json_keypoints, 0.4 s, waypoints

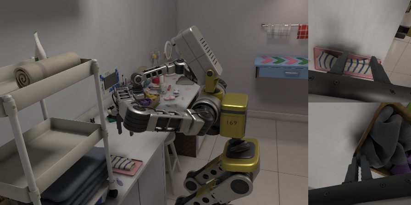R 519 -181 822, -1 0 -100, 64 -77 -1, 8. L 414 209 882, 1 0 -100, -100 2 -1, 52. Base. Camera -159 1219 1492, 35 -86 -37, -93 -36 -6
{"right": {"points": [519.7, -181.1, 942.2, 510.2, -170.0, 822.3, 527.8, -191.4, 822.1]}, "left": {"points": [412.9, 209.3, 1002.1, 377.9, 209.6, 881.8, 449.5, 208.5, 882.3]}, "base": [0.0, 0.0, 0.000]}

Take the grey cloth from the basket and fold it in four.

{"right": {"points": [519.6, -181.1, 944.2, 510.0, -169.8, 824.3, 527.9, -191.6, 824.2]}, "left": {"points": [413.1, 209.4, 1002.0, 378.2, 209.8, 881.8, 449.7, 208.6, 882.3]}}
